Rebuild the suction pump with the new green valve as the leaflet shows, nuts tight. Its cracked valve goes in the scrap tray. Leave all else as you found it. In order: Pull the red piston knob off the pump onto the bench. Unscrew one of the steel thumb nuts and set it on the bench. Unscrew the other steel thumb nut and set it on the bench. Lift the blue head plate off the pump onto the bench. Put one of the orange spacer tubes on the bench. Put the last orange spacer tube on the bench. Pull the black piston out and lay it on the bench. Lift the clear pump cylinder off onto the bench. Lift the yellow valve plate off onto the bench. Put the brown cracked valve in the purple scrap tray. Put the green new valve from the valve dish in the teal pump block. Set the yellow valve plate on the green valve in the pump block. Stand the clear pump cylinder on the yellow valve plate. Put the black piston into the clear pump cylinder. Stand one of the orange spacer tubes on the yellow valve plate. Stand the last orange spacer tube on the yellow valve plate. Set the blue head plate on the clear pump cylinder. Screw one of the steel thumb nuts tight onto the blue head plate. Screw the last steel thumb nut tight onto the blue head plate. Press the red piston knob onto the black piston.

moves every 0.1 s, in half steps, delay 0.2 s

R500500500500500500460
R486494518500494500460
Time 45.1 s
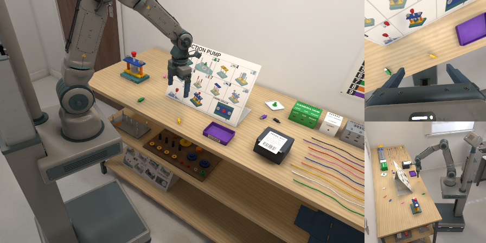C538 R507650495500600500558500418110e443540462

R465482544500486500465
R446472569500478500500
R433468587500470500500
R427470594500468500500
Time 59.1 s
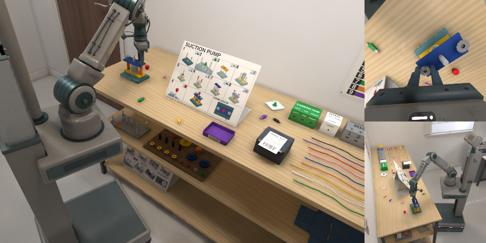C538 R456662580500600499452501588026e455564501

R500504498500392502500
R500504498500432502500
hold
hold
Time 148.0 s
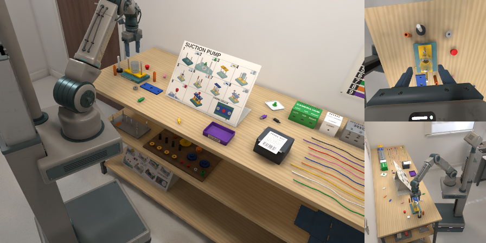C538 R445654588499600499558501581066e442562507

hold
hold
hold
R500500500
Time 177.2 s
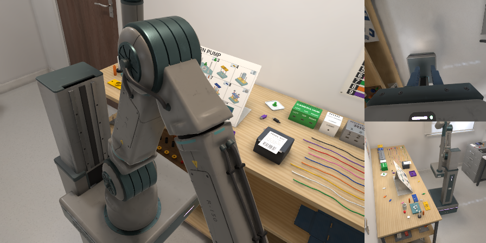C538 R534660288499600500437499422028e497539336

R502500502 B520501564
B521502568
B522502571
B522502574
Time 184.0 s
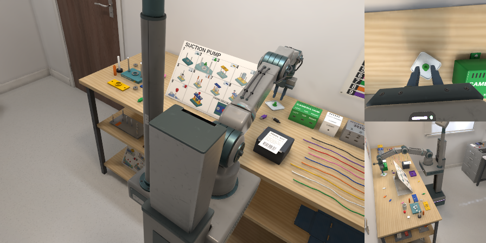C538 R641677534499600499583500444028e591600465

R497526495
R500518500
R500510500
hold
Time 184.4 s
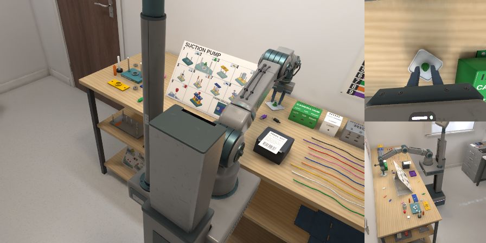C538 R639684532499600499583500444028e591598464

hold
R500500500500500500472
hold
hold
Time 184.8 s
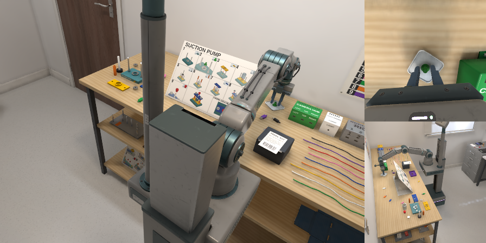C538 R639685532499600499583500444028e591598464

hold
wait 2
R501466496
R502432488
R505414460500498500500
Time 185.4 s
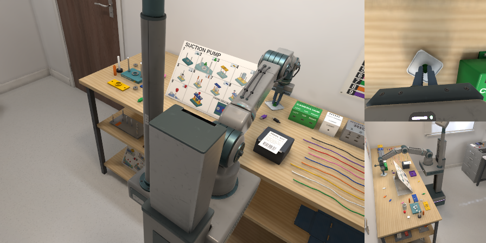C538 R639685532499600499583500444010e591599464

R507420432
R509440406
R512464390498498500500
R514478385
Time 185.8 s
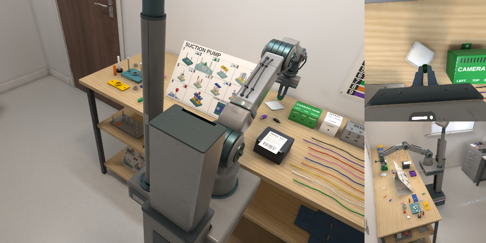C538 R640669524499600499583500445010e590584457

R512480384500498502500
R512480382500498502500
R514480383
R514482383
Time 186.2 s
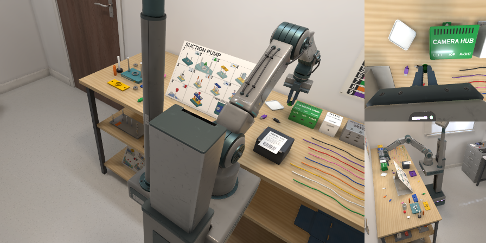C538 R643663500499600499584500446010e589566442

R512482382498498500500
R512482382
R512480384
R514480385
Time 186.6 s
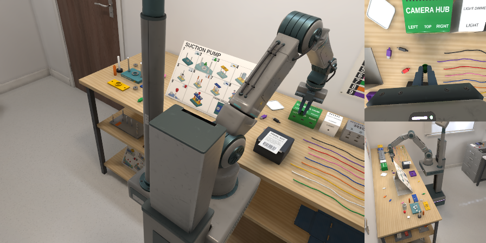C538 R645659474499600499585500447010e586555427

R514482383500498500500
R514482383
R512482382
R512482384
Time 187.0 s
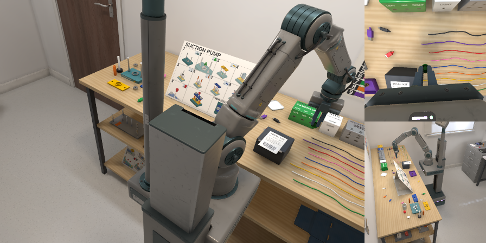C538 R648655449499600499585500448010e583548414

R514482385498498500500
R513482386
R512484394
R508500426500498500500
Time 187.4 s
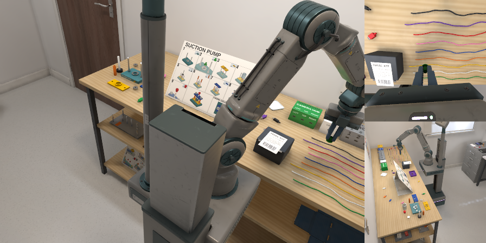C538 R651651423499600499586500449010e580544404

R505514460
R503516484
R501510496
hold
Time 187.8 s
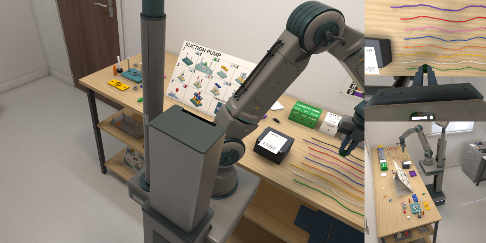C538 R652651407499600499586500450010e580543398

hold
hold
hold
R500500500 B498500504
B492500516
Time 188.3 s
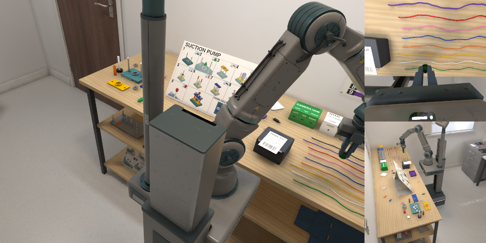C538 R652652406499600499586500450010e580544398

B484499534
R498498500 B476499552
R498498502 B471498563
R498500502 B468498568
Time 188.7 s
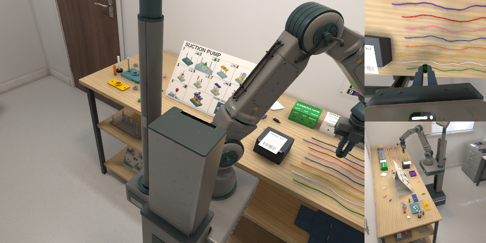C538 R649652409499600499589500453010e578544398

B468498568
R500500500 B471498562
B476498552
B482499536
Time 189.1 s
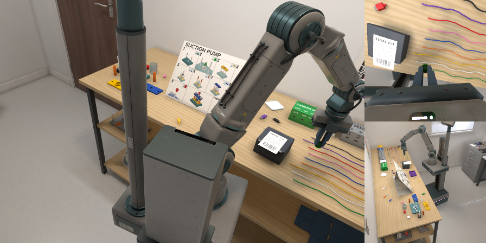C538 R634652420500600499596500471010e566544395

R502500500 B491499517
R502500498 B498500506
B500500507
B500500517
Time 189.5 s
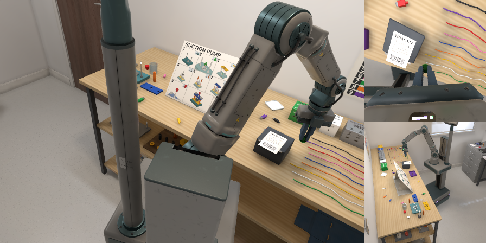C538 R624652425500600499599500483010e559544393

B500500528
B500500538
B500500546
B500500553
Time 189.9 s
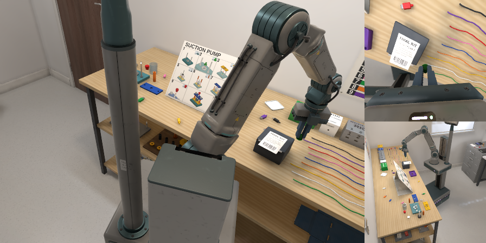C538 R621652429500600499599500487010e558544394

B500500559
R500500502 B500499564
B500499570
B500499575
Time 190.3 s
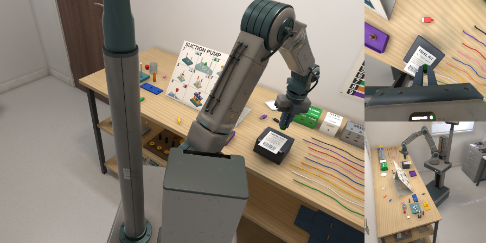C538 R609652444500600499600500502010e552544400

R498500500 B500499579
B500499581
B500499583
R500500500 B500499584
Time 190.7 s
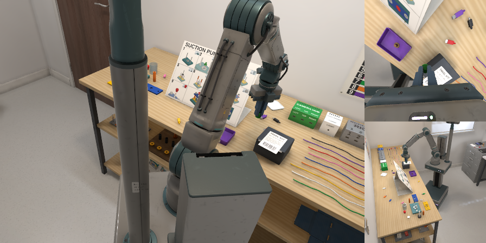C538 R587652462500600499597500524010e541544405

B500499583
B500499581
B501499579
B501499575
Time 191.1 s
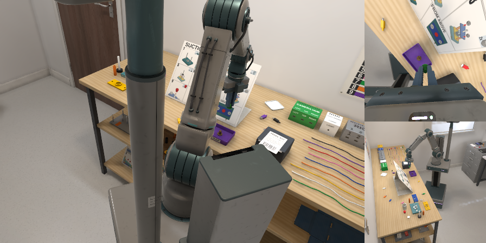C538 R559652475501600499588500547010e528544409

B500499571
B500499565
B501499559
B501499551
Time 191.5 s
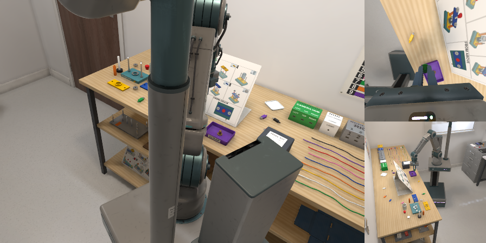C538 R531652481501600499575500566010e516544410

R502500500 B500499544
B500499536
B501499527
B501499518
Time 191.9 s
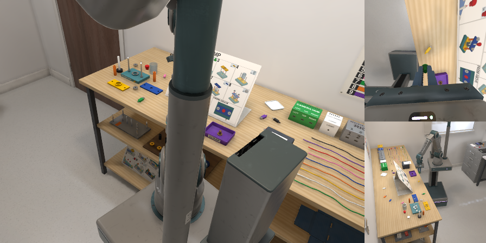C538 R511652481501600499564500577010e508544408

B500499509
R502500500 B502499502
R502500500 B509499499
B517499500
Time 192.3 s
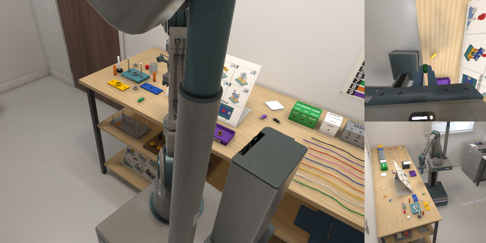C538 R504652480501600499559500581010e505544407

B525499504
B533500508
B541500510
B548501510
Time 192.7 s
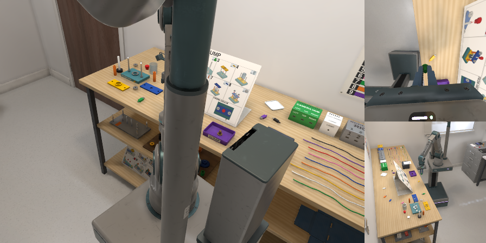C538 R502652485501600499560500580010e501544412

B553501510
B558501509
B563501507
B567502507
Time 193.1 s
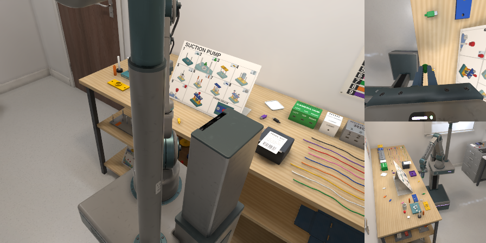C538 R486652498501600499560500580010e486544426

B569502507
B571502504
B571502502
B571502501
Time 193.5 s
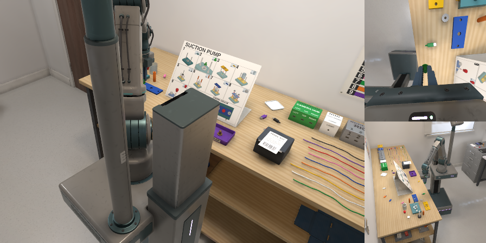C538 R464652517501600499559500581010e464544444

B569502500
B567501499
B563501498
B558501498
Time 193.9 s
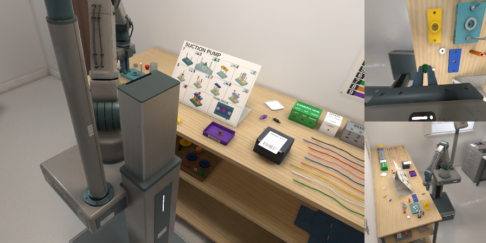C538 R440652537501600499558500581010e441544465

B553501498
B547501498
B541501498
B533501498
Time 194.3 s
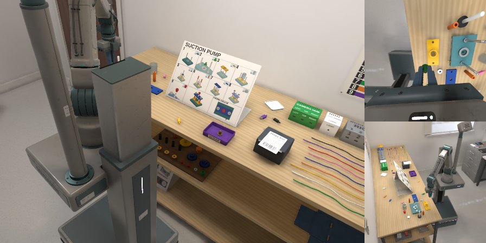C538 R420652554501600499558500581010e421544482

B525501498
B517501498
B509501498
hold
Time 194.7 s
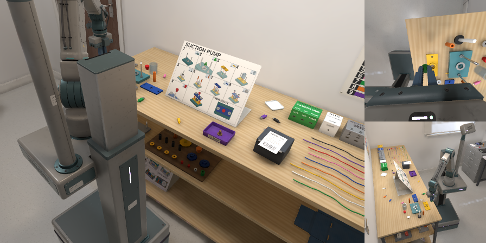C538 R409652564501600499558500581010e410544491

hold
hold
hold
R524500515 B500500500
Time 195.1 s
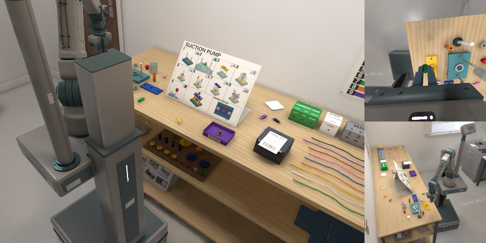C538 R408652565501600499559500581010e409544493

R552504528
R575526543
R590546551
R597558557
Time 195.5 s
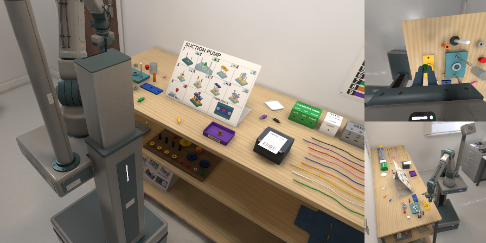C538 R413652568501600499559500581010e410545495

R597560557502500502500
R596558555
R588556549
R561552534
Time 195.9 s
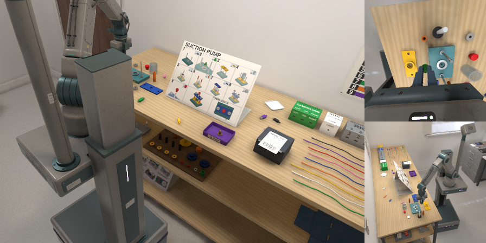C538 R433664580500600499559501581010e419554510

R530544516
R507526505
R500512502
hold
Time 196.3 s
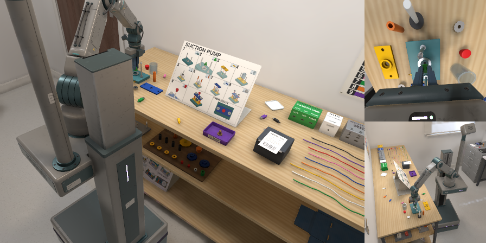C538 R447675587499600499559501581010e426564520

hold
R500500500
hold
hold
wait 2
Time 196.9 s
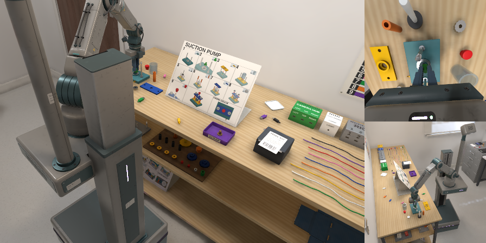C538 R447677588500600499559501581010e426565520

R498500500
R494504497
R493506497
R494508499
R498508500
R500510500
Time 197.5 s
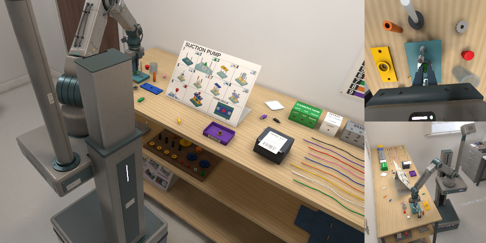C538 R446677587500600499559501581010e426565521

R500510498
R500510498
R500510500
R500508500
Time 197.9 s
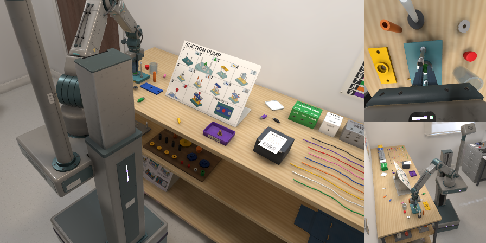C538 R446680587500600499559501581010e426566521

R500506500
hold
hold
R500500500
hold
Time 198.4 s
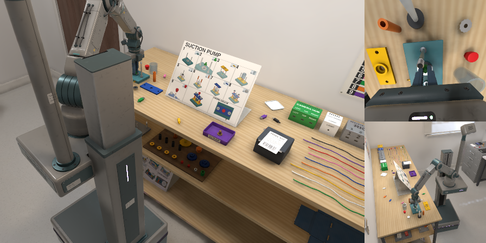C538 R446681587500600499559501581010e426566522

hold
hold
R500500500500500500512
hold
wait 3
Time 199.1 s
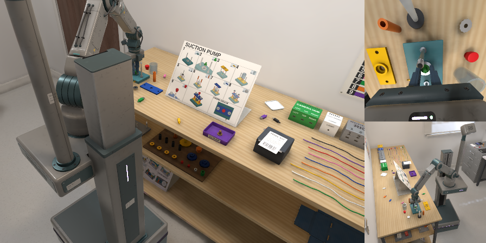C538 R446681587500600499559501581022e426566522

hold
R500472500
R495446495498502500500
R477442469
R456458443500502500540
R443488424500502500540
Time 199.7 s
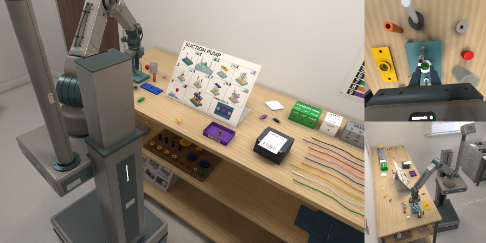C538 R446675587500600499559501581022e425564520

R439516415500502500539
R440530420
R445530427
R463528450498502500500
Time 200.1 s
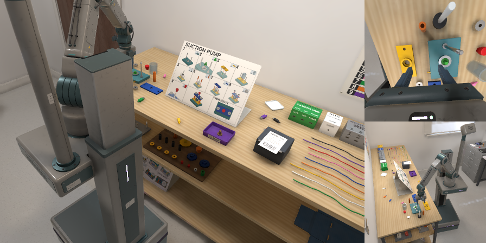C538 R435672572500600499560501580070e419554509

R482526476
R495520493
R498512498
hold
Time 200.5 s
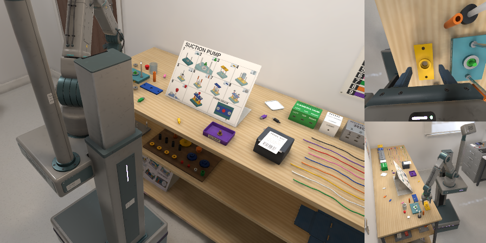C538 R426678561500600499561501579070e416551506

hold
hold
R500520500
R500540500
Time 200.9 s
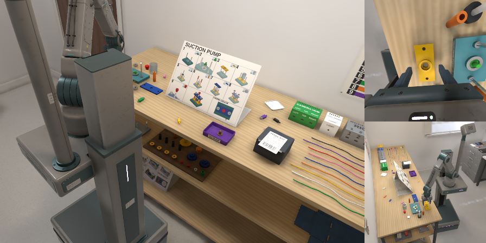C538 R426679561500600498561501579070e416552507

R500540500
R500528500
R500516500
R500508500
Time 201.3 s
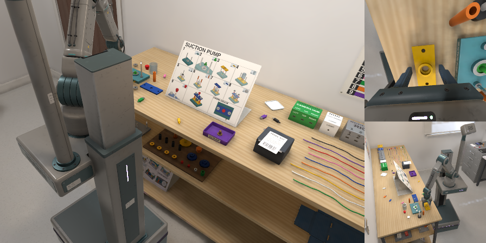C538 R426686561500600498561501579070e416555511

R500502500
hold
R500502500500500500460
R500502500500500500460
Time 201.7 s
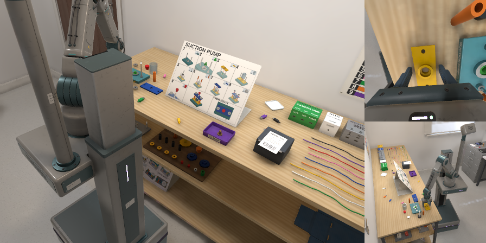C538 R426688561500600499561501579070e417556513

R500502498498500502460
R500502498498500502490
R500502498500500500490
R500502498500500500490
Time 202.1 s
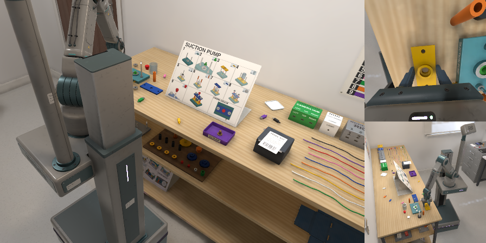C538 R426688561500600498561501579053e417556513

hold
hold
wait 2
R500464502
R505426507
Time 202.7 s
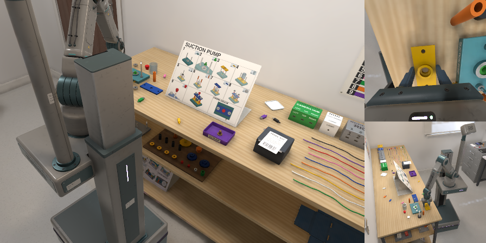C538 R426688561500600499561501579053e417556513

R516400521500498500500
R529396540
R545408563
R559424578
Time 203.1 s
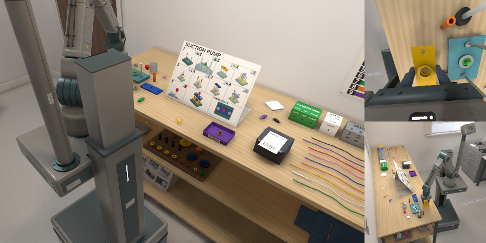C538 R428672564500600499560501580053e417551505

R563440585
R562454583500498500500
R545482561
R526508535
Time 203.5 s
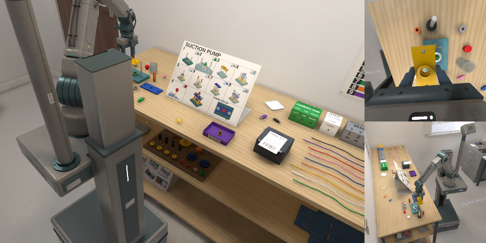C538 R441656580500600498560502580053e421552507

R510516514
R502510502
R500504500
hold
